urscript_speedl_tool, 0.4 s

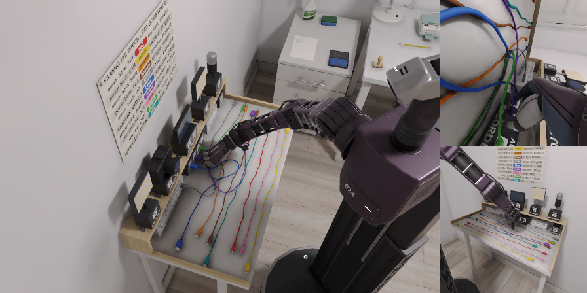R -68 1227 912, -78 57 26, -32 -1 -95, 15, tips 13 20 104, 13 58 105, 6 36 62, -8 34 55, -18 34 49. Base. Camera 2048, 0 78 62, 100 0 0

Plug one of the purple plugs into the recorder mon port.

speedl(in_tool([0.006, -0.001, -0.009, 0.01, 0.01, -0.02]), a=5)
rq_move(210)
set_thumb([0.000, 0.000, 0.000])
set_index([0.000, 0.000, 0.000])
set_middle([0.000, 0.000, 0.000])
set_ring([0.000, 0.000, 0.000])
set_little([-0.001, -0.003, 0.002])
set_base([0.000, 0.000, 0.000])
